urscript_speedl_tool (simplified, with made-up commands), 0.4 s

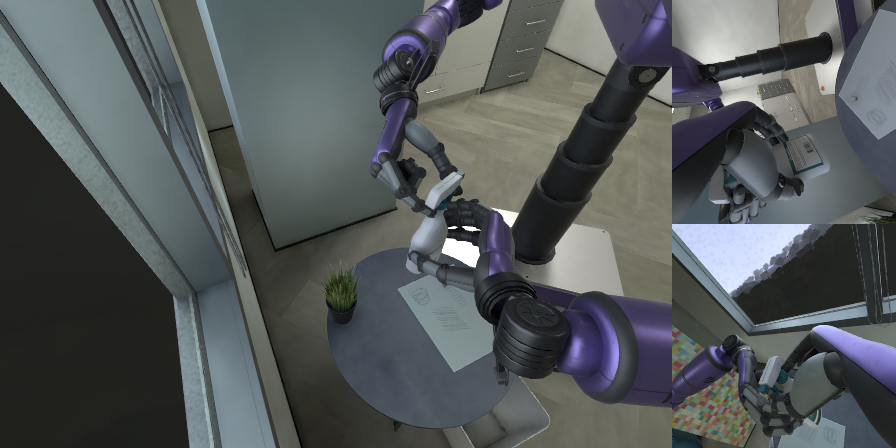R 207 505 514, 62 43 -66, -77 14 -63, 30, tips 25 46 217, 26 125 219, 11 78 110, -18 73 99, -39 73 89. L 212 630 483, -57 46 69, -77 0 -64, 93, tips 27 -23 218, 37 -141 220, 7 -144 220, -22 -134 212, -48 -140 191. Camera 1413, -3 75 66, 100 4 0

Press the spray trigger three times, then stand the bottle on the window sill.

right: speedl(in_tool([-0.001, -0.008, -0.037, 0.00, 0.00, 0.00]), a=5)
right: rq_move(189)
right: set_thumb([0.000, -0.045, 0.002])
right: set_index([-0.001, 0.034, 0.001])
right: set_middle([0.000, -0.004, 0.022])
right: set_ring([0.000, -0.002, 0.008])
right: set_little([-0.002, 0.000, 0.013])
left: speedl(in_tool([0.000, 0.000, 0.000, 0.00, 0.00, 0.00]), a=5)
left: rq_move(136)
left: set_thumb([0.000, 0.000, 0.000])
left: set_index([0.000, 0.000, 0.000])
left: set_middle([0.000, 0.000, 0.000])
left: set_ring([0.000, -0.004, 0.000])
left: set_little([0.000, 0.000, 0.000])
